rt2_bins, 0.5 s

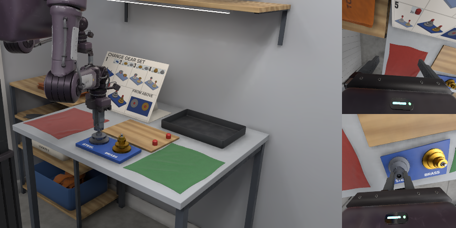R 325 -112 91, 0 0 -100, -25 -97 0, 24. L 591 212 230, 0 0 -100, 0 -100 0, 110. Base. Camera -752 -1012 674, 83 44 -36, 48 -87 5

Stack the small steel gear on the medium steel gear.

0 128 128 116 128 128 128 228 128 128 128 128 128 128 0 128 128 128
